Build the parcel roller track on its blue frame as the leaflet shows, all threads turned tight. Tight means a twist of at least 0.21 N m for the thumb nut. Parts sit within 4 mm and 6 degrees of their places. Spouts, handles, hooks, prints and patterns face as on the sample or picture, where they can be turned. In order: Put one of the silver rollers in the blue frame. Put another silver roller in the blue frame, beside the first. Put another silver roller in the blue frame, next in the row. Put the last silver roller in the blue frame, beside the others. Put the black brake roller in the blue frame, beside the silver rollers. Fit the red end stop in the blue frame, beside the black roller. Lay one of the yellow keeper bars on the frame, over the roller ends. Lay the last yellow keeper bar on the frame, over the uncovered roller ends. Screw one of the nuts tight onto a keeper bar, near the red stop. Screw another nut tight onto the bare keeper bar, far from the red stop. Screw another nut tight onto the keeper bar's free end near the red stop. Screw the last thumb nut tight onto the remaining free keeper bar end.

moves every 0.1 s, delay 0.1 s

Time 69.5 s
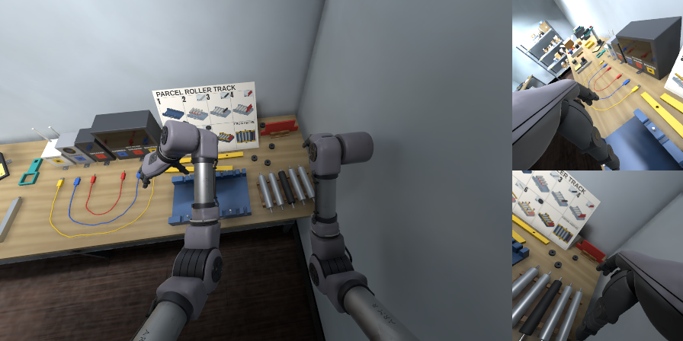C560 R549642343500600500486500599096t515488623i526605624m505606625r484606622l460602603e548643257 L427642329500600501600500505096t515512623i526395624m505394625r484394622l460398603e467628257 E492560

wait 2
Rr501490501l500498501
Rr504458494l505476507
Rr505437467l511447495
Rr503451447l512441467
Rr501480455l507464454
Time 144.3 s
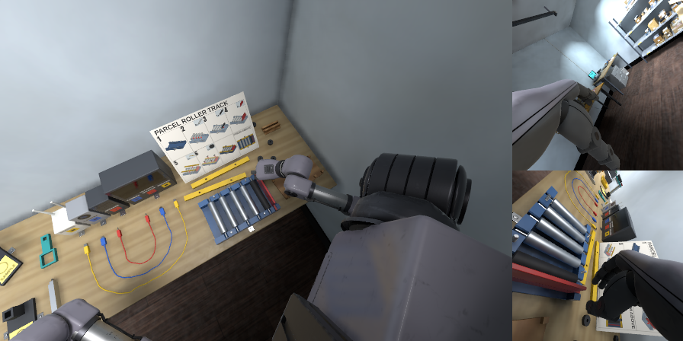C568 R505694325496592538400500490031t515524624i522569626m505569625r489540566l473538559e598638268 L377656161504589455535541584096t515512623i526395624m505394625r484394622l460398603e457642176 E440568

B486540566
B485542569
B486541566
B489535555
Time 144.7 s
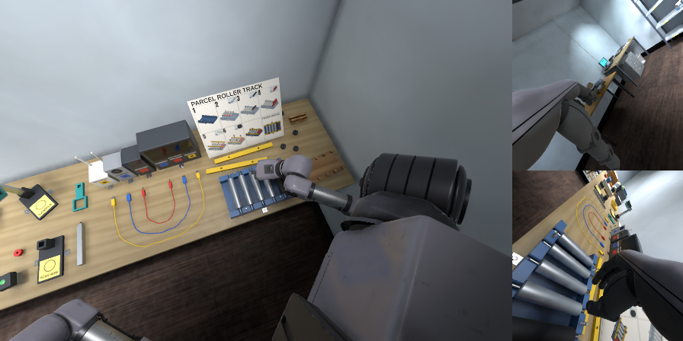C568 R506698323496592538401500489031t515524624i522569626m505569625r489540566l473538559e600642268 L380660157505589455534541585096t515512623i526395624m505394625r484394622l460398603e461647174 E440568

B491526543
B495515525
hold
hold
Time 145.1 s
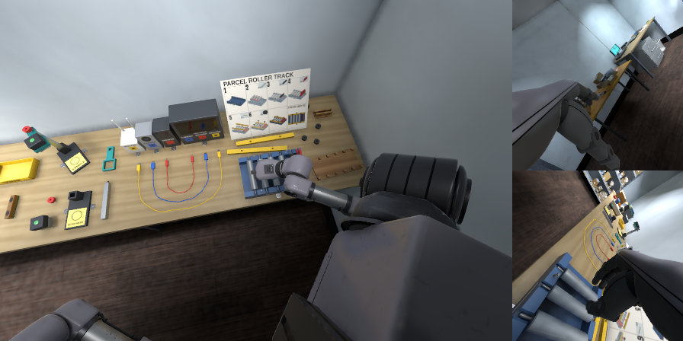C568 R508695324497592538400500491031t515524624i522569626m505569625r489540566l473538559e601639268 L379656160504589455536541584096t515512623i526395624m505394625r484394622l460398603e460643176 E440568

hold
hold
hold
hold
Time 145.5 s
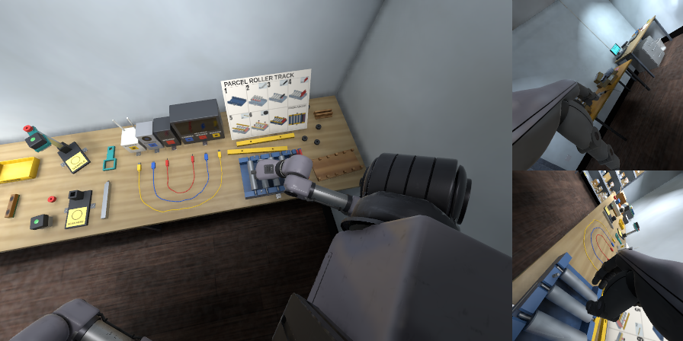C567 R510696325497592538400500492031t515524624i522569626m505569625r489540566l473538559e603640267 L380658163504589455536541584096t515512623i526395624m505394625r484394622l460398603e461645177 E440568

hold
hold
R499502508498508500500
R498505518496517499500
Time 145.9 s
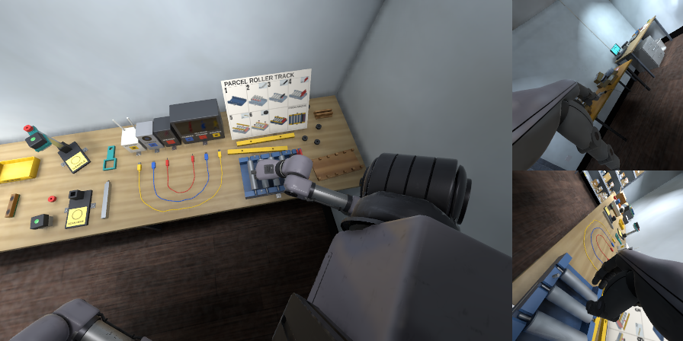C567 R510696325497593538400500493031t515524624i522569626m505569625r489540566l473538559e603640268 L380658163504589455536541584096t515512623i526395624m505394625r484394622l460398603e461645177 E440568

R497508532493529499500
R497511541491538500500
R497513550489546502500
R497513553489549504500
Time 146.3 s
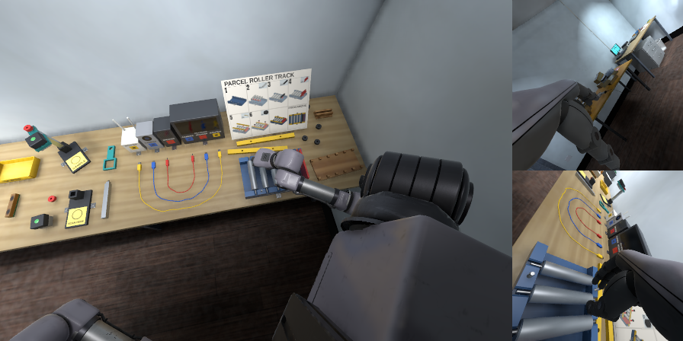C567 R510701339512596524407502537031t515524624i522569626m505569625r489540566l473538559e595644273 L380658163504589455536541584096t515512623i526395624m505394625r484394622l460398603e461645177 E440568

R498514554490550506500
R499515553491549507500
R500518551493548508500
R500521548495545509500
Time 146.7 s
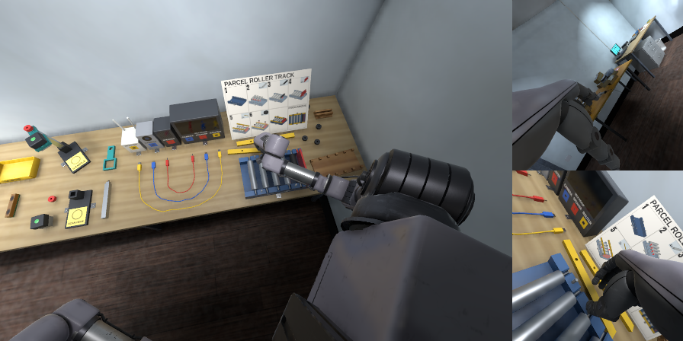C567 R509707360511599499453506588031t515524624i522569626m505569625r489540566l473538559e582648287 L380658163504589455536541584096t515512623i526395624m505394625r484394622l460398603e461645177 E440568

R500522534497533507500
R500520518499519503500
R500514507500509501500
R500507502
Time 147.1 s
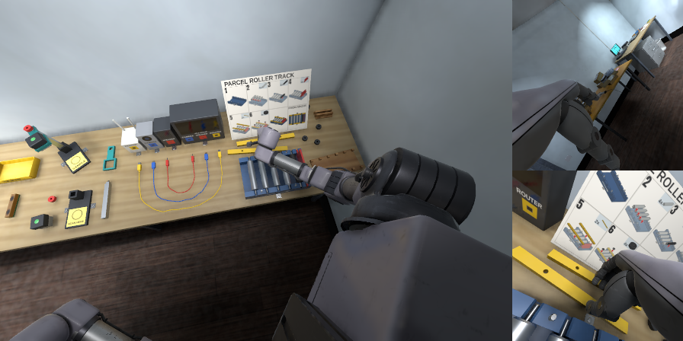C567 R509715372501600492492508599031t515524624i522569626m505569625r489540566l473538559e569649295 L380658163504589455536541584096t515512623i526395624m505394625r484394622l460398603e461645177 E440568

hold
hold
hold
hold
hold
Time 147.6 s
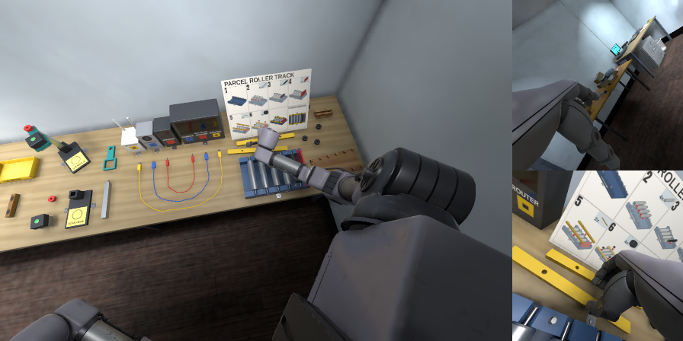C567 R509716372501600493493507599031t515524624i522569626m505569625r489540566l473538559e568649295 L380658163504589455536541584096t515512623i526395624m505394625r484394622l460398603e461645177 E440568

hold
R501508500
R501515501
R501520500
R500520500
R500519500
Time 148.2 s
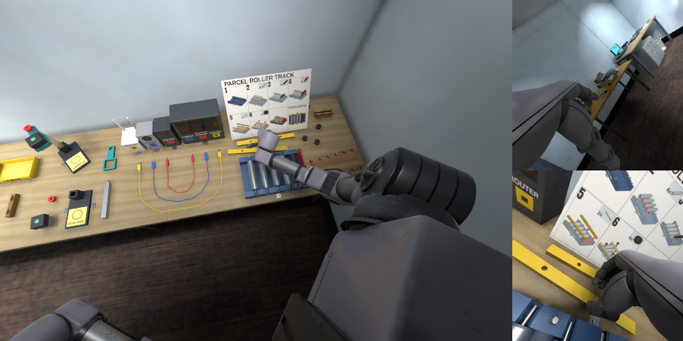C567 R509721372501600493493507599031t515524624i522569626m505569625r489540566l473538559e566649294 L380658163504589455536541584096t515512623i526395624m505394625r484394622l460398603e461645177 E440568

R500516500
R500510500
R500504500
hold
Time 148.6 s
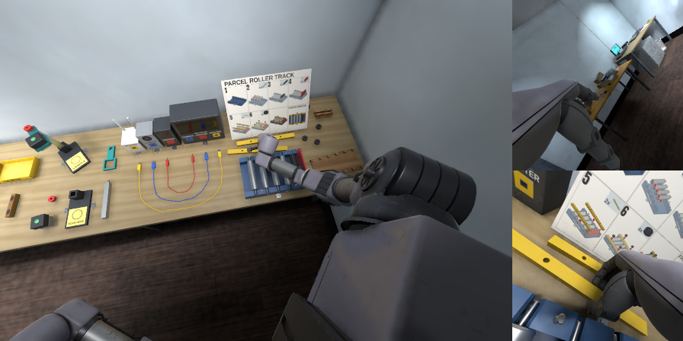C567 R509728372501600493493507599030t515524624i522569625m505569625r489540566l473538559e562650294 L380658163504589455536541584096t515512623i526395624m505394625r484394622l460398603e461645177 E440568

hold
Rt500501500i500498500m500498500
Rt500504500i500495500m500495500
Rm500495500
Rt500499500i499495500m500495500
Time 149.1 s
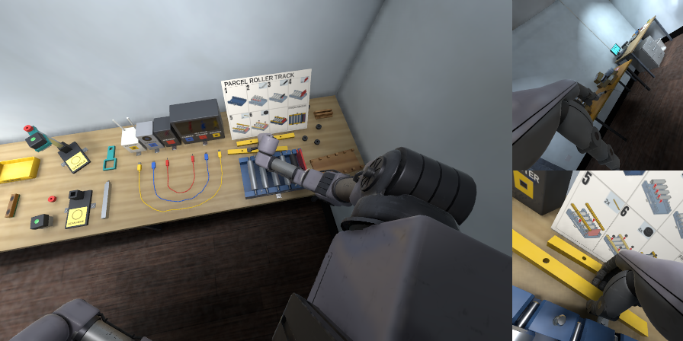C567 R509728372501600493493507599026t515525624i522566625m505566625r489540566l473538559e562650294 L380658163504589455536541584096t515512623i526395624m505394625r484394622l460398603e461645177 E440568

Ri499495500m500495500
Ri499494500m500495500
Ri500498500m500494500
Rt501513497i500494497m500495497r500500499l500500499
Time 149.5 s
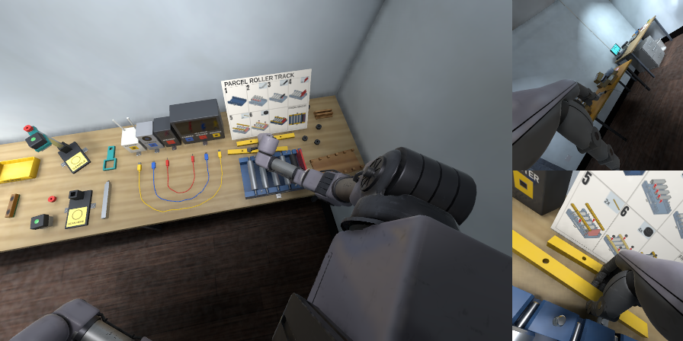C567 R509728372501600493493507599023t515523624i522561626m505561626r489540566l473538559e562650294 L380658163504589455536541584096t515512623i526395624m505394625r484394622l460398603e461645177 E440568

Rt502528492i499488495m500490494r500500497l500500497
Rt504537485i499483493m500486491
R500498501t504535486m500485492r500500497l500500498
R500491501t504535486i499482493m500484492r500500497l500500498
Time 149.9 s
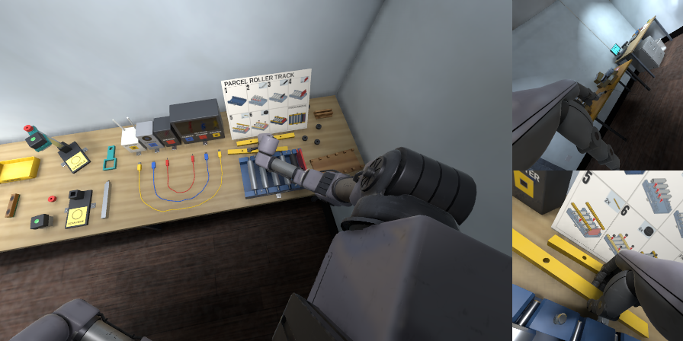C567 R509728372501600493493507599018t515527624i522560625m505560625r489540563l473538557e562650294 L380658163504589455536541584096t515512623i526395624m505394625r484394622l460398603e461645177 E440568

R500480501l500500498
R500466501r500500497l500500498
R500455499
R502448495r500501497l500501498
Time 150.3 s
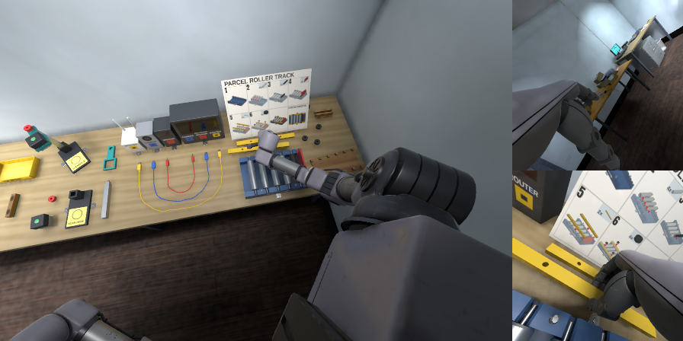C567 R509718372501600493493507599018t515527624i522560625m505560625r489540559l473538554e566649294 L380658163504589455536541584096t515512623i526395624m505394625r484394622l460398603e461645177 E440568

R506449487
R512458473500498500500
R517471462r500501499l500501498
R521484453499497500500
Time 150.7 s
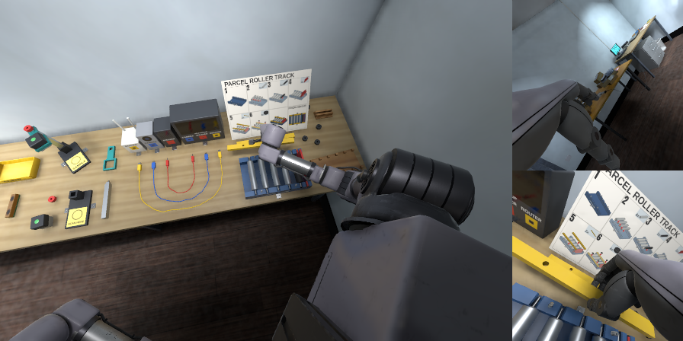C567 R513700364501600494491506599018t515527624i522560625m505560625r488541557l473539553e579647294 L380658163504589455536541584096t515512623i526395624m505394625r484394622l460398603e461645177 E440568

R522493450499497500500
R522499450499497500500r500501499l500501499
R522500448499497501500
R522501448500497500500
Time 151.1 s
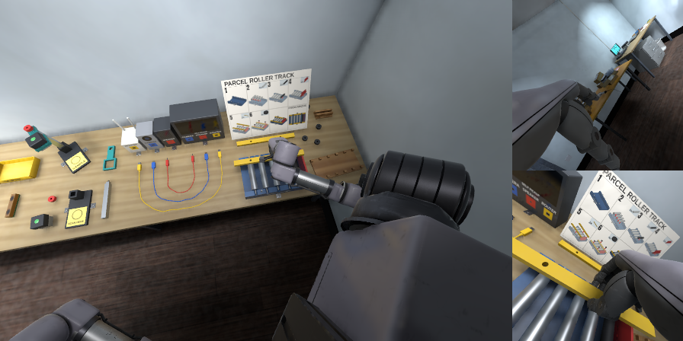C567 R522697344501600493487507599018t514527624i522560625m505560625r488542556l472540551e592645280 L380658163504589455536541584096t515512623i526395624m505394625r484394622l460398603e461645177 E440568

R522502450500497500500
R521507452499497500500
R519513458
R512517472
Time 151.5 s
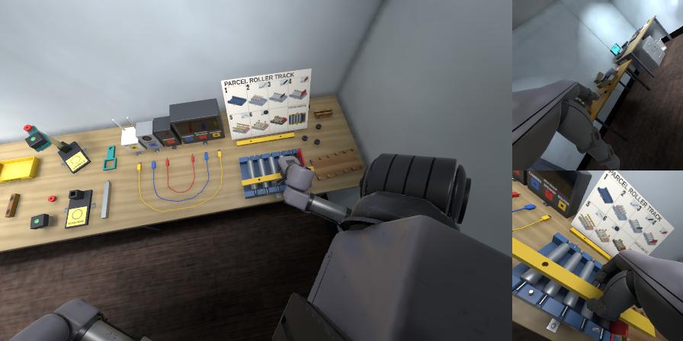C567 R531699323502600493483507598018t514527624i522560625m505560625r488543556l472540550e600641257 L380658163504589455536541584096t515512623i526395624m505394625r484394622l460398603e461645177 E440568

R506517485500499501500
R502511496
R501505499
R500502500499500500500
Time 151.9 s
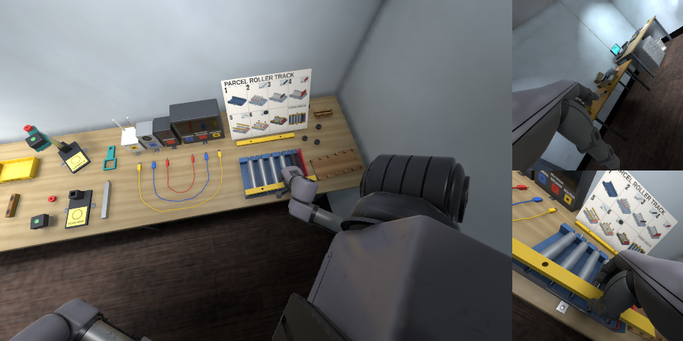C567 R533705317501600493482507598018t514527624i522560625m505560625r488543556l472540550e601638247 L380658163504589455536541584096t515512623i526395624m505394625r484394622l460398603e461645177 E440568

hold
hold
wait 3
Rt505535485
R500499501
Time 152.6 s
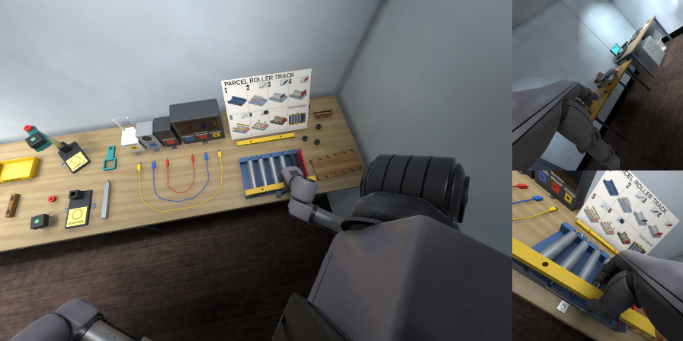C567 R533705317501600493482507598018t514527624i522560625m505560625r488543556l472540550e601638247 L380658163504589455536541584096t515512623i526395624m505394625r484394622l460398603e461645177 E440568

hold
R500499501
hold
hold
R500500501500500502500
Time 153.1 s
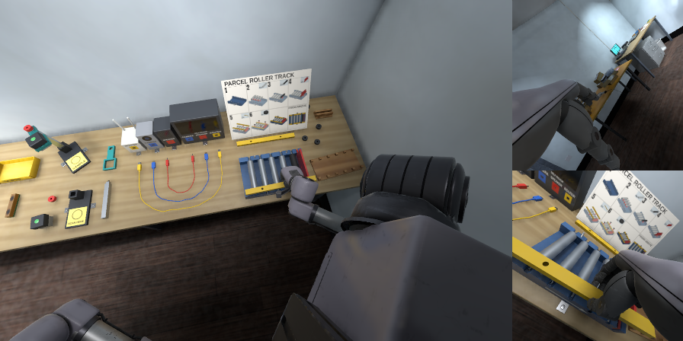C567 R533705317501600493482507598018t515527624i522560625m505560625r488543556l472540550e601638247 L380658163504589455536541584096t515512623i526395624m505394625r484394622l460398603e461645177 E440568

R500503501500500504500
R500505501500500506500
R500505501500500505500
R500505501500500504500
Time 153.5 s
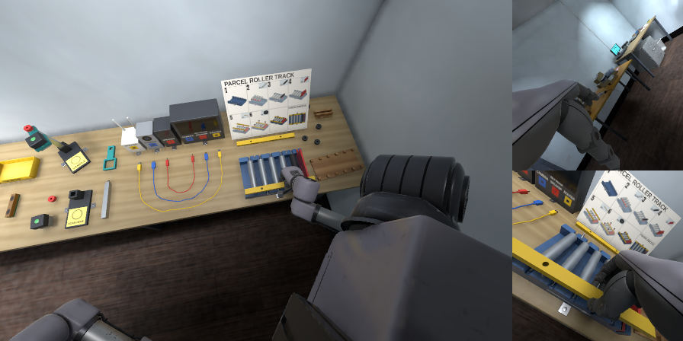C567 R533707318495600493482506598018t515527624i522560625m505560625r488543556l472540550e603637248 L380658163504589455536541584096t515512623i526395624m505394625r484394622l460398603e461645177 E440568

R500505501500500504500
R500505500500500504500
R500505500
R500505500
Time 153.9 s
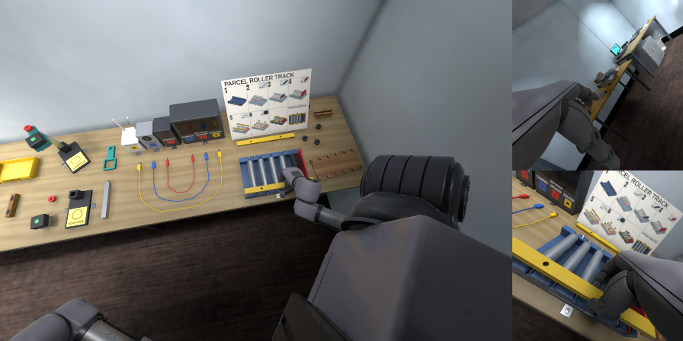C567 R533709318490599493481505598018t515527624i522560625m505560625r488543556l472540550e604636250 L380658163504589455536541584096t515512623i526395624m505394625r484394622l460398603e461645177 E440568

R500504501
R500504501
R500504500
R500505500
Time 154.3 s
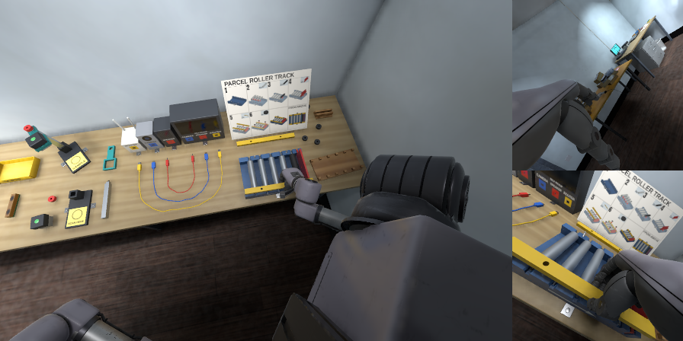C567 R533712318490599493481505598018t515527624i522560625m505560625r488543556l472540550e604637250 L380658163504589455536541584096t515512623i526395624m505394625r484394622l460398603e461645177 E440568

R500505500
R500505500
R500504500
R500504500
